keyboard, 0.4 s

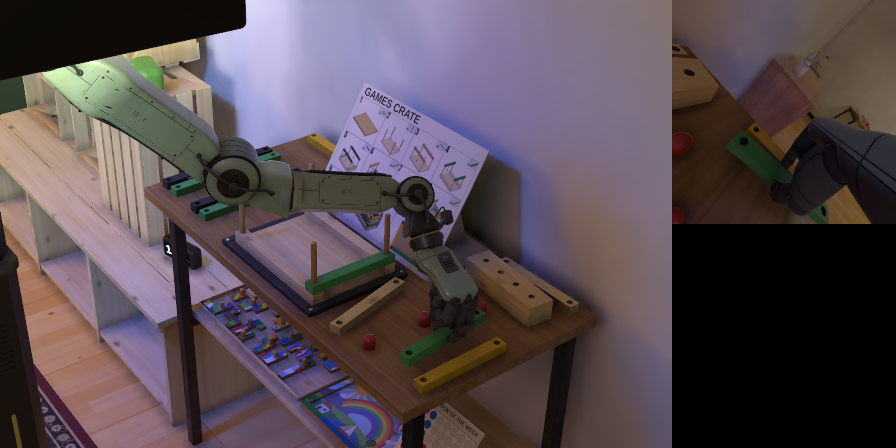R 212 1237 1644, -12 99 -12, 66 -1 -75, 9, tips 19 36 148, 21 75 150, 9 53 77, -13 50 69. Base. Camera 1289, 0 52 85, 100 0 0

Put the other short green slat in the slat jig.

> a12 r40 w15 q11 x9 ring 0 2 -1
